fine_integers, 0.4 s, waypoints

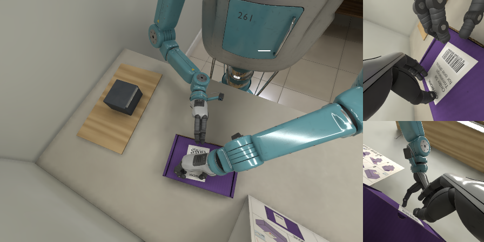R 498 -66 113, 84 26 -47, 47 8 88, 21, tips 15 29 124, 21 65 126, 5 65 125. L 617 -55 94, 37 2 -93, -15 99 -4, 41, tips 15 -19 124, 21 -75 125, 4 -75 125. Base. Camera 641 -24 657, -31 -22 -93, -35 93 -10
49808,-6556,11261,14151,17932,11302,2103,1533,2871,12424,2087,6484,12558,456,6463,12529,61724,-5539,9356,-2168,27493,-178,4076,1501,-1906,12423,2120,-7486,12544,413,-7478,12490,0,0,0

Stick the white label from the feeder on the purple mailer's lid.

47612,-6424,11155,14830,16255,10173,2090,1492,2823,12421,2091,6491,12557,459,6484,12537,61698,-5434,8863,-2121,27531,-90,4020,1566,-1890,12442,2132,-7410,12553,415,-7483,12486,0,1,0
